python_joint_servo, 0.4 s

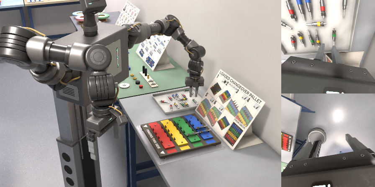R joints -26 134 29 107 -72 36 134, 451 -446 462, 0 0 -100, 0 -100 0, 110. L joints 60 85 -97 91 -54 -3 39, 311 632 75, -1 0 -100, 84 55 -1, 24. Torso joints 932. Base. Camera 977 -1086 1107, -46 74 -49, 85 52 -1
right.servo_j([-0.453, 2.347, 0.508, 1.866, -1.257, 0.622, 2.342])
right.gripper.move(0.110)
left.servo_j([1.043, 1.475, -1.686, 1.594, -0.936, -0.057, 0.681])
left.gripper.move(0.024)
torso.move(0.932)
base.move(0.000, 0.000, 0.000)

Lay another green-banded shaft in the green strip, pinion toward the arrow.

right.servo_j([-0.451, 2.346, 0.507, 1.866, -1.259, 0.622, 2.340])
left.servo_j([1.061, 1.414, -1.826, 1.421, -0.809, 0.027, 0.931])
